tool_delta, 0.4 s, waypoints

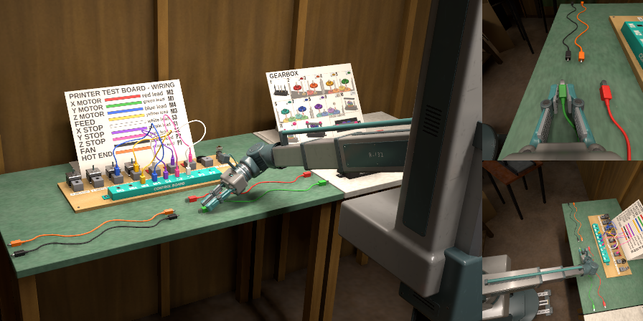R -64 868 1659, -69 50 -53, -61 0 79, 13. Base. Camera 1691, 2 40 92, 100 -4 0

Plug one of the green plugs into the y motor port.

R516500496500496500487 B500500500
